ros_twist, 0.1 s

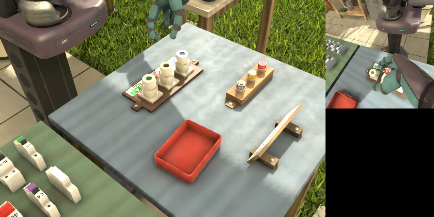R 461 65 177, 31 -63 -71, -94 -9 -33, 43, tips 16 19 124, 24 76 125, 6 78 125, -10 40 65, -21 39 59. Camera 937 -513 659, -46 54 -71, 79 62 -5

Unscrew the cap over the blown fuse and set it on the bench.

twist: {linear: {x: -0.024, y: 0.075, z: -0.046}, angular: {x: 0.63, y: 0.18, z: -0.18}}
gripper: {position: 0.050}
thumb: {thumb_x: 0.000, thumb_y: 0.000, thumb_z: 0.000}
index: {index_x: 0.000, index_y: 0.000, index_z: 0.000}
middle: {middle_x: 0.000, middle_y: 0.000, middle_z: 0.000}
ring: {ring_x: 0.000, ring_y: 0.000, ring_z: 0.000}
little: {little_x: -0.005, little_y: 0.001, little_z: 0.011}
